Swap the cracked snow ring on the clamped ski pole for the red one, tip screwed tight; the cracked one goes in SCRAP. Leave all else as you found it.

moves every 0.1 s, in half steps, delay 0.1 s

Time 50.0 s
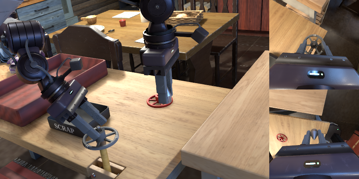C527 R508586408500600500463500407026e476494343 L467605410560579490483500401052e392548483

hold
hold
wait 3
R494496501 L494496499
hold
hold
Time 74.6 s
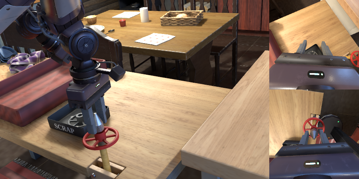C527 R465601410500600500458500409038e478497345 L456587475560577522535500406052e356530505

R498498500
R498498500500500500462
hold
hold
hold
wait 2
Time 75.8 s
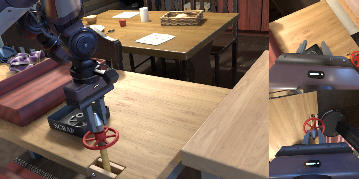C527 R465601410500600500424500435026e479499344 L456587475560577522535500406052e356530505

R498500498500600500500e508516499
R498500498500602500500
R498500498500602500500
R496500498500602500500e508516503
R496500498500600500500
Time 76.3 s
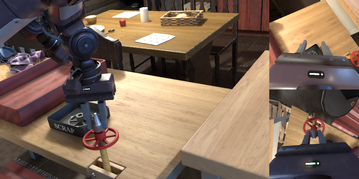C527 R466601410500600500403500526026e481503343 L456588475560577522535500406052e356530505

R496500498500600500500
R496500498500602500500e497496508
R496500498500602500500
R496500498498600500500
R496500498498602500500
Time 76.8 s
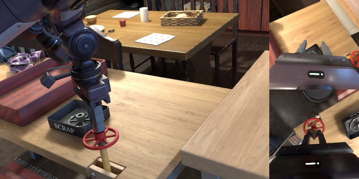C527 R466601410500600500467500595026e481503343 L456588475560577522535500406052e356530505

R496500500500602500500e499498506
R496500500500600500500
R496498500500600500500
R496498500500602500500
R496498500500602500500
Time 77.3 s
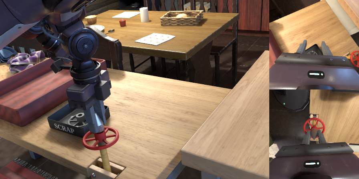C527 R466601410500600500560500580026e482504343 L456588475560577522535500406052e356530505

R496498500500602500500e497494508
R496498500500602500500
R496498500500600500500
R496498500500600500500
R496498500500602500500e499496506
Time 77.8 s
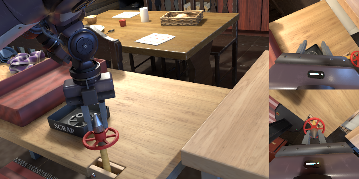C527 R466601410500600500600500495026e482504343 L456588475560577522535500406052e356530505

R498498500500602500500
R498498500500594500500
R498498500500558500500
hold
hold
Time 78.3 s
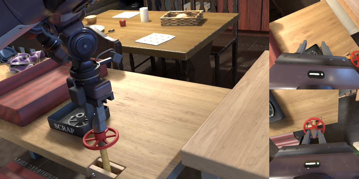C527 R465601410500600500570500429026e482504343 L456587475560577522535500406052e356530505

R498498500500500500500
R498498500500500500512
hold
hold
hold
R498500500500494500500
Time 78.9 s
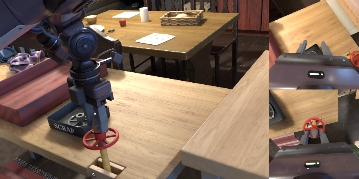C527 R466601410500600500570500429038e482504343 L456588475560577522535500406052e356530505

R498500500500458500500
R498498498500418500500
R498498498500402500500e496492504
R498498500500400500500
R498498500500398500500
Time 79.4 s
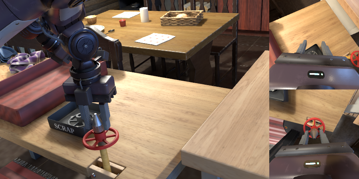C527 R466601410500600500600500492038e480501343 L456588475560577522535500406052e356530505

R498500498500398500500
R496500498500398500500e495490506
R496498498500400500500
R498498500500400500500
R500498500500398500500
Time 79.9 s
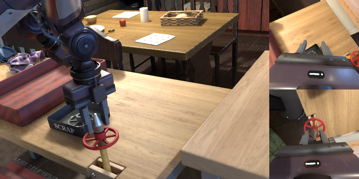C527 R466601410500600500563500578038e478497345 L456587475560577522535500406052e356530505

R498498500500398500500e499496506
R498498500500398500500e510512497
R498500498502400500500
R498500498502400500500
R498498500500398498500e502500504
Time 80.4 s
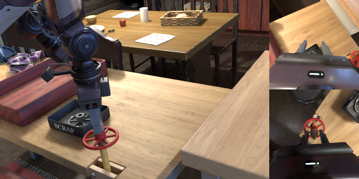C527 R466601410499600500470500595038e478496345 L456588475560577522535500406052e356530505

R498498500500398498500e506510503 L496498500
R498500500500398500500
R498498500500400500500e497496506
R498498498500400500500e506510501
R498498498500398500500
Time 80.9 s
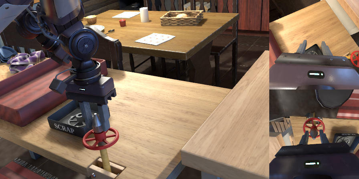C527 R465601410500600500404500528038e478497344 L456588475560577522535500406052e355530505

R498498500500398500500e497492508
R498498500500400500500e504502504
R498500500500398500500e506510501
R498500498500398500500
R498498498500398500500e495492506
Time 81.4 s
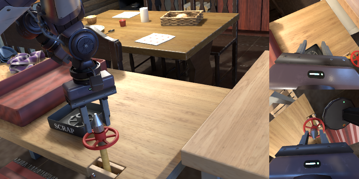C527 R466601410500600500423500436038e478497345 L456588475560577522535500406052e355530505

R498498500500406500500e506506503
R498500500500442500500
hold
R498498500500498500500
hold
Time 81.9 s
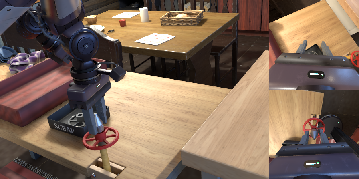C527 R466601410500600500459500409038e478497345 L456588475560577522535500406052e355530505

R498498498500500500462
hold
hold
hold
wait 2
R496498500500508500500e506508503
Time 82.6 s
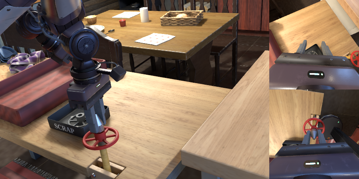C527 R466601410500600500459500409025e478497344 L456588475560577522535500406052e355530505

R496498500500544500500e508514501
R496500500500582500500
R496500500500598500500
R498500500500600500500e510516501
R498500500500600500500
